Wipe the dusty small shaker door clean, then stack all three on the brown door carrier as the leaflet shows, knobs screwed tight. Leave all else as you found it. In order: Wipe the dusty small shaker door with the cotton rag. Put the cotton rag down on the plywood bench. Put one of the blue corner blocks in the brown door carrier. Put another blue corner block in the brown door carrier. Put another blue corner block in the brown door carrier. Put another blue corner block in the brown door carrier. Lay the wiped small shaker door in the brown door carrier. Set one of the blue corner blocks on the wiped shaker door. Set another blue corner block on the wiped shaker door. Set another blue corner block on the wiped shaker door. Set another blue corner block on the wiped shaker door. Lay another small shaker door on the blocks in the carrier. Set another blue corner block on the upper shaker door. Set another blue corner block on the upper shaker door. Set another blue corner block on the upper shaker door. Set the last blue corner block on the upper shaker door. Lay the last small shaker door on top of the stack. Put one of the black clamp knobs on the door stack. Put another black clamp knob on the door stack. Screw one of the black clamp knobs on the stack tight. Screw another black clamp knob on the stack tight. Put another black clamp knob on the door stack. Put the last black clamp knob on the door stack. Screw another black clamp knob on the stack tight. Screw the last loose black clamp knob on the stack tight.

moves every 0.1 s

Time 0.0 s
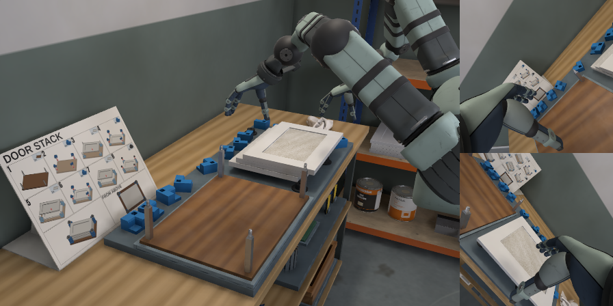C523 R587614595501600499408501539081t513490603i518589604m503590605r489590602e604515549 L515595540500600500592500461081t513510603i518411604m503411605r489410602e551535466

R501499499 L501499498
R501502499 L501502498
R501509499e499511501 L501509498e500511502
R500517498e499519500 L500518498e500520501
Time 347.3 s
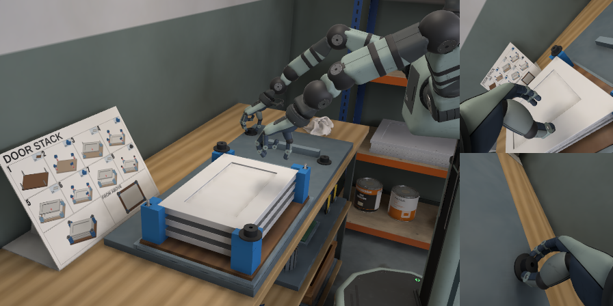C523 R526665693500600500400500492029t512519604i520559605m506560605r492534555e600568682 L533620534500600500596500471046t513490605i520431606m505432605r492466555e616535511

Rt502517496i499493499m499494498r500500497
Rt502521494i499489498m500490497
R501498500t501515496i499491498m500492498
R501489500t501512497i499492498r500500498
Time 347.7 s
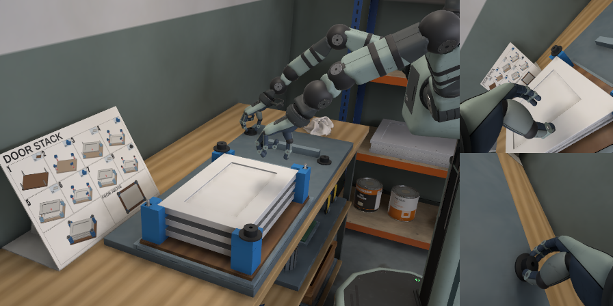C523 R526665693500600500400500492025t513522604i520559605m505560604r492534552e600568682 L533620534500600500596500471046t513490605i520431606m505432605r492466555e616535511

R501479500r500500498
R502476500t501513497r500500498
R502479500r500500498
R501487500
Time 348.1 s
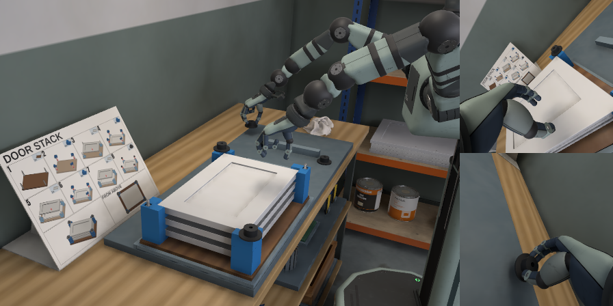C523 R526656693500600501400500492025t512521604i520558605m505559604r492534550e602561681 L533620534500600500596500471046t513490605i520431606m505432605r492466555e616535511

Rr500501498
R501499501
hold
hold
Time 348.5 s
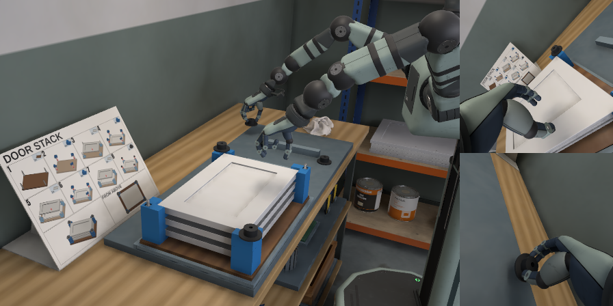C523 R526655693500600500400500492025t512521604i520558605m505559604r492535548e602561681 L533620534500600500596500471046t513490605i520431606m505432605r492466555e616535511

Rm500494499r500501499
R502498500 L503500503500501500500
R507494504 L511504515500505500500
R514489508499501500500 L520508529500511500500
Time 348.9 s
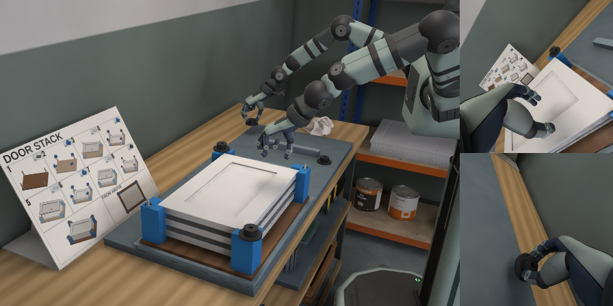C523 R527654693500600501400500492025t512521604i520558605m505560605r492536547e603559681 L535621536500600500595500468046t513490605i520431606m505432605r492466555e616535511

R521483512499502500500 L528512542500516500500
R526479515500502500500 L533515550500518500500
R528477516500502500500 L535517552500519500500
R528476517500503499500 L535517553500520500500
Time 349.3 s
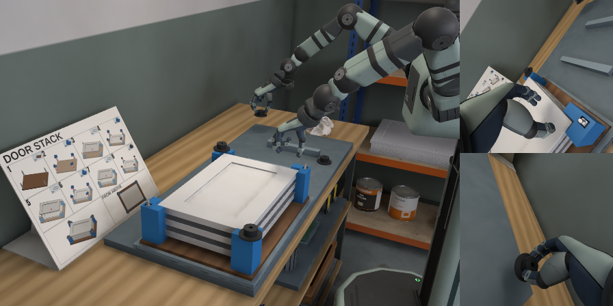C523 R535647698499600500400499494025t512521604i520558605m505560605r492536547e609549684 L545626554500600500586500448046t513490605i520431606m505432605r492466555e614534515

R528476516500503499500 L534517552501520500500
R528476516500502500500 L534517551501520500500
R529476516500503500500 L534517551500519500500e477506523
R529475516500503500500 L534516552500519500500
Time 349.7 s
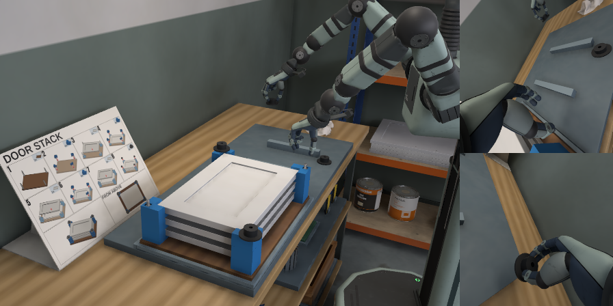C523 R548636707500600500400500499025t512521604i520558605m505560605r492536547e618539686 L560635580500600500564500423046t513490605i520431606m505432605r492466555e606535523

R529475516500503500500 L534517552501520500500
R529476516500502499500 L534517552501520500500
R527478515500502499500 L534517552500519500500
R524480513500502500500 L534517552500519500500
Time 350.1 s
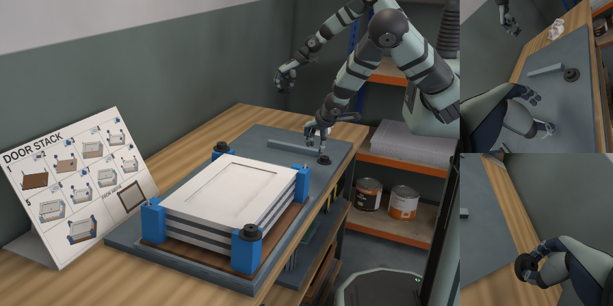C523 R560626714500600500400500503025t512521604i520558605m505560605r492536547e629530687 L574643603500600499539500408046t513490605i520431606m505432605r492466555e595538540

R519485510500502500500 L533517550501519500500
R513488507 L532518548501519500500
R507493503 L524518536501515500500
L517516524501510500500
